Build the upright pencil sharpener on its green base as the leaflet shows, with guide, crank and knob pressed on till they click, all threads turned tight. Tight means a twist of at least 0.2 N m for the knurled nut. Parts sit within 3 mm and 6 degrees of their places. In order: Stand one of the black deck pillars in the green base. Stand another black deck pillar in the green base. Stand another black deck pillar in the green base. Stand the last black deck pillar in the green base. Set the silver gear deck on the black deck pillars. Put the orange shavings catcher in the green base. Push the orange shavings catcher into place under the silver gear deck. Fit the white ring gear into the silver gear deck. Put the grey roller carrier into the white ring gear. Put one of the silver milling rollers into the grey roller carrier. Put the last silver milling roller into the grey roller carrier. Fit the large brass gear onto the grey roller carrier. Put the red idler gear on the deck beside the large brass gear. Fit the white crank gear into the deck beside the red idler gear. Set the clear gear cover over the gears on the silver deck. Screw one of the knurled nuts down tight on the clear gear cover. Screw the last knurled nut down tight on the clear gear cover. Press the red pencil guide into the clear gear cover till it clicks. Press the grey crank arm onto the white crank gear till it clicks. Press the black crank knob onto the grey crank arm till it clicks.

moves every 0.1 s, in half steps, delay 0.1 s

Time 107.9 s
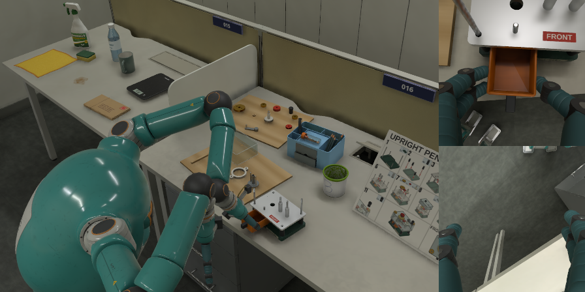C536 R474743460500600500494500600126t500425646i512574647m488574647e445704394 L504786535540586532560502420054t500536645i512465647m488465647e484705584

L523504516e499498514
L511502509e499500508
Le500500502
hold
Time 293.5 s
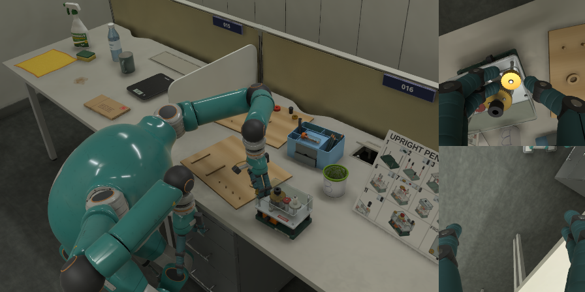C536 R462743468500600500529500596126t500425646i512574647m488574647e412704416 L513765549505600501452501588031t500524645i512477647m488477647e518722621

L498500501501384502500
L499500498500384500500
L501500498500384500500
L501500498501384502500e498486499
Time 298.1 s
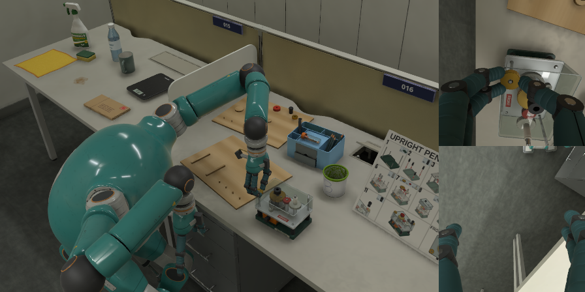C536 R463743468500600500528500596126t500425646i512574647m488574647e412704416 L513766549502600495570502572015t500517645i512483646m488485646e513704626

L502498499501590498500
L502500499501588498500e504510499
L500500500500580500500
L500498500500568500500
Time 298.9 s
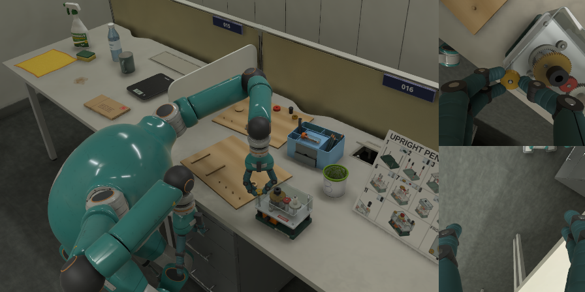C536 R462743468500600500528500596126t500425646i512574647m488574647e412704416 L513766549498600495599501490015t500516645i512484646m488486646e515709626

L501498502500504500500t500481491i500516494m500515494
L500498500500530500500t500483493i500514495m500513495
L500498500500556500500t500482492i500515495m500514495e501502498
L500500500499576498500t500483493i500514495m500513495
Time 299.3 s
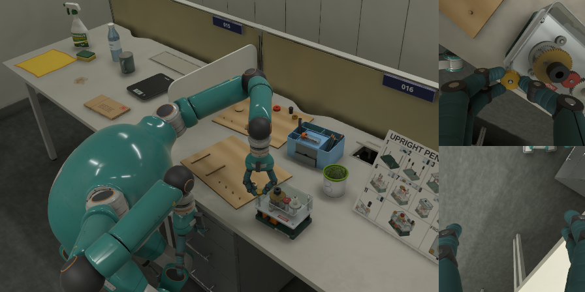C536 R462743468500600500528500596126t500425646i512574647m488574647e412704416 L513766548497600495597502475015t500516645i512484646m488486646e515709626

L500500500499586498500
L500500500502584499500
L500500500502570499500t500482491i500515494m500514494
L500500500499542498500t500480491i500516494m500515494
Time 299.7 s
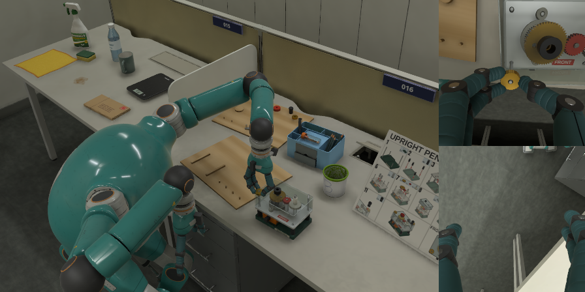C536 R462743468500600500529500596126t500425646i512574647m488574647e412704416 L513766548495600498565502424015t500517645i512484646m488485646e516711624

Lt500479490i500517493m500516493
Lt500478489i500518493m500517493
Lt500477488i500519492m500518492
L501500502500504500500t500476487i500520491m500519491
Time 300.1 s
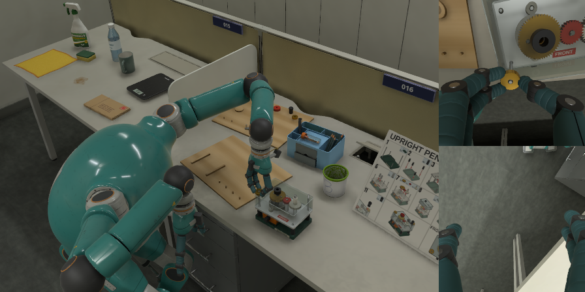C536 R462743468500600500528500596126t500425646i512574647m488574647e412704416 L513766548495600498556501417015t500516645i512484646m488486646e516712624

L501498502500530500500i500520492
L500498500500556500500e501498496
L500500500500576500500
L500498500499588498500
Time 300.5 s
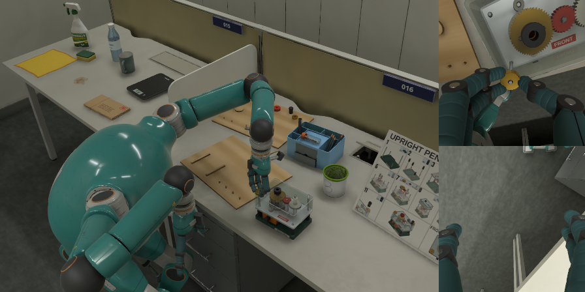C536 R462743468500600500528500596126t500425646i512574647m488574647e412704416 L513766548494600500531502405014t500516644i512484646m488486646e516712623

L500498500499584498500
L500498500500570500500
L501498502500542500500
hold
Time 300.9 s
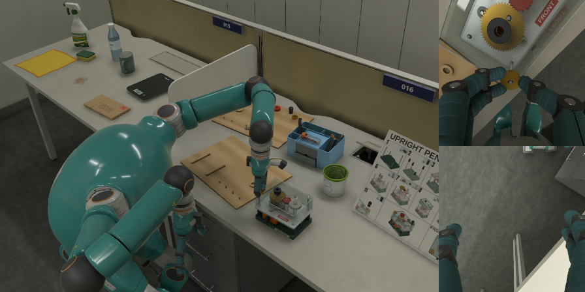C536 R462743468500600500528500596126t500425646i512574647m488574647e412704416 L513766548495600503475502403014t500516644i512485646m488486646e517714621

hold
L500498500500530500500
L500498500500560500500
L500498500499580498500e501502498
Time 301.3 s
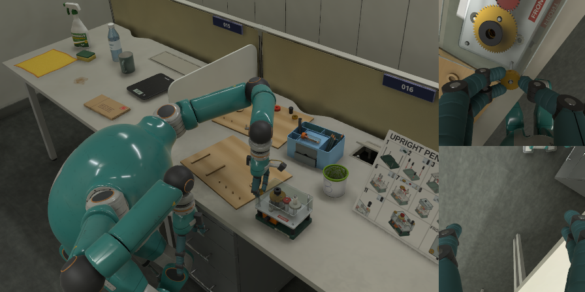C536 R462743468500600500528500596126t500425646i512574647m488574647e412704416 L513766548496600504459502409014t500516644i512485646m488486646e518715621

L500498500499586498500t500478489i500517493m500516493
L501498502500582500500t500476487i500519492m500518492
L501498502500570500500
L500498500500542500500
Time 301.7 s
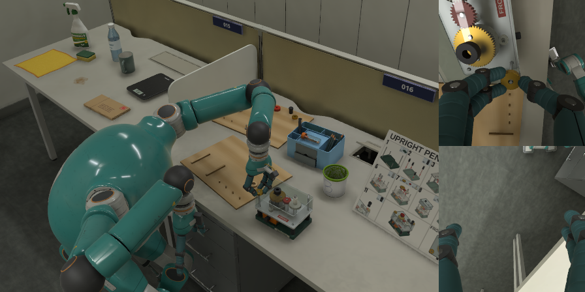C536 R462743468500600500528500596126t500425646i512574647m488574647e412704416 L512766548498600505418501443014t500516644i512485646m488486646e518716619

L500498500500516500500
hold
hold
L502498499500528500500
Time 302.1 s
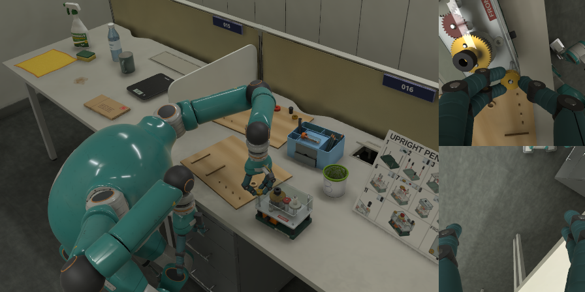C536 R462743468500600500528500596126t500425646i512574647m488574647e412704416 L512766549499600506409501459014t500516644i512485646m488486646e518717619

L500498500499560498500
L501498502499580498500e500502500
L501498502500588500500
L500498500500584500500
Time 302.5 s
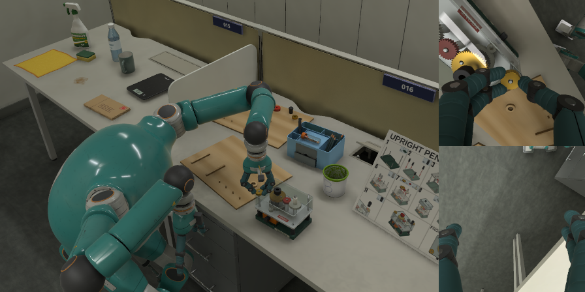C536 R462743468500600500528500596126t500425646i512574647m488574647e412704416 L512766549502600505400502503013t500516644i512484646m488487646e518718619

L500498500500570500500
L502498499500542500500
L501498498500516500500
hold
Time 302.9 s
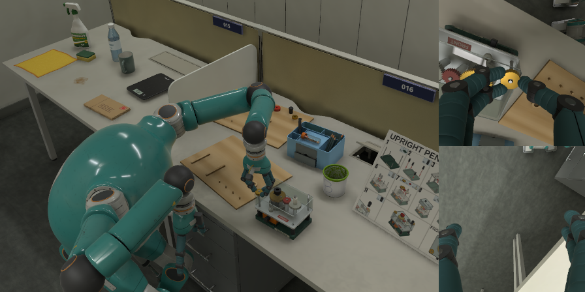C536 R462743468500600500528500596126t500425646i512574647m488574647e412704416 L512766549503600504409501542013t500516644i512484646m488487646e519720620

hold
L499498498498514501500t500474486i500522490m500518491
L499498498498528501500
L499498498500534500500m500519491
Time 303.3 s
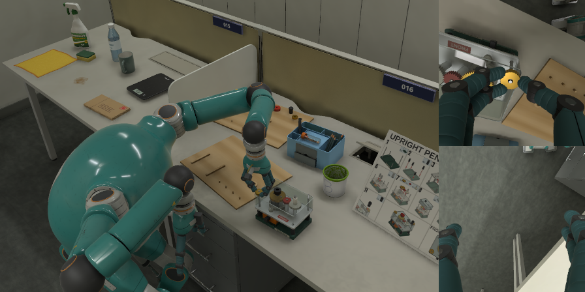C536 R462743468500600500528500596126t500425646i512574647m488574647e412704416 L512766549504600504412501547013t500516644i512484646m488487646e519720620

L499498498500532500500
L499498498500520500500
hold
hold
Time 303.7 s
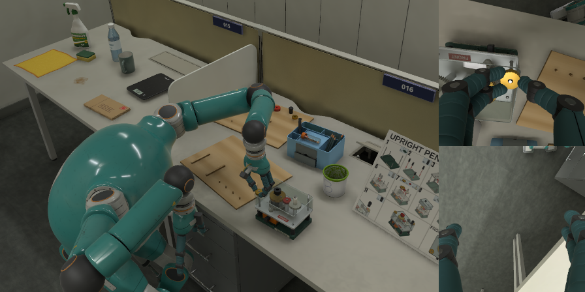C536 R462743468500600500528500596126t500425646i512574647m488574647e412704416 L513766549504600503423501563013t500516644i512484646m488487645e519721620

L499498498500516500500e499494498
L499498498500528500500
L499498498500534500500
L499498498500532500500
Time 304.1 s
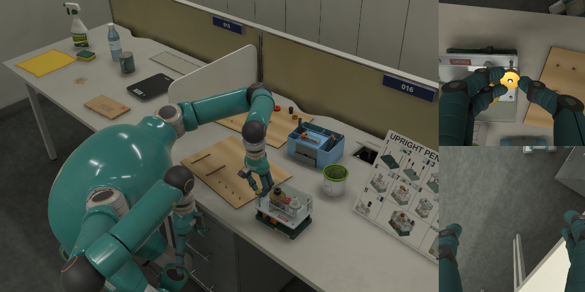C536 R462743468500600500529500596126t500425646i512574647m488574647e412704416 L513766549504600503431501573013t500516644i512484646m488488645e519720621

L499498496499522498500i500524489m500517492
hold
Lm500514493
hold
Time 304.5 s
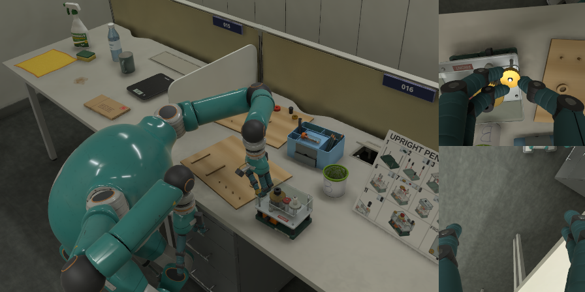C536 R463743468500600500528500596126t500425646i512574647m488574647e412704416 L513766550505600502441501581012t500516644i512483646m488490645e518721621

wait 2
Lt500486494i500513495m500507497
Lt500501500i500501500m500501500
Lt500501500i500499500m500499500
Lt500502500i500497500m500497500
Lt500502500i500496500m500496500
Lt500507500i500492500m500487500
Lt500509500i500494500m500485500
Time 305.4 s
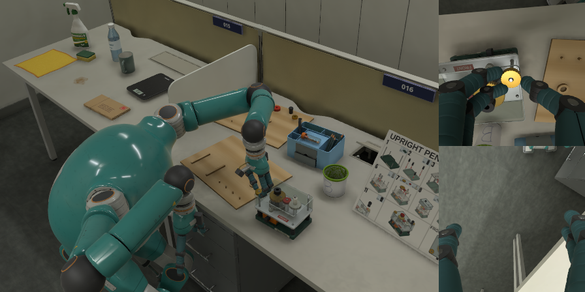C536 R463743468500600500528500596126t500425646i512574647m488574647e412704416 L513766549506600502441502581019t500520645i512480647m488487645e519721621

Lm500485501
Lt500502501m500494501
Lm500499501
hold
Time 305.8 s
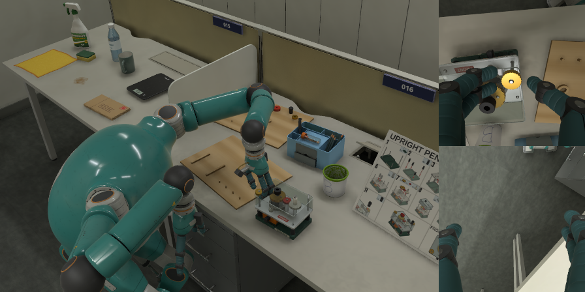C536 R462743468500600500528500596126t500425646i512574647m488574647e412704416 L513765549505600502441502581038t500528645i512474647m488472646e519721621

hold
L501490502m500501500
L501474502
L506464513500492500500
L512466536501480502500
